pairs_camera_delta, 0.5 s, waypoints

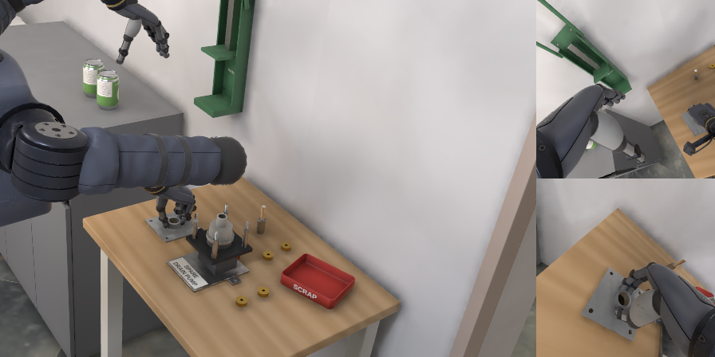R -234 104 1649, -12 85 51, 79 -23 57, 26, tips 14 27 124, 24 68 125, 7 68 125, -10 43 56, -22 42 51. L -288 -283 1534, -12 86 50, -76 24 -61, 96, tips 15 12 123, 21 -106 124, 4 -106 125, -13 -107 122, -28 -104 102. Camera 958, 12 -86 -50

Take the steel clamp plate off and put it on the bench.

R: position x=+0 y=-3 z=-1 grip=+13 thumb thumb_x=+0 thumb_y=-8 thumb_z=+0 index index_x=+0 index_y=+7 index_z=+0 middle middle_x=+0 middle_y=+7 middle_z=+0 ring ring_x=+0 ring_y=-1 ring_z=+2 little little_x=+0 little_y=-1 little_z=+1 | L: position x=+0 y=+0 z=+0
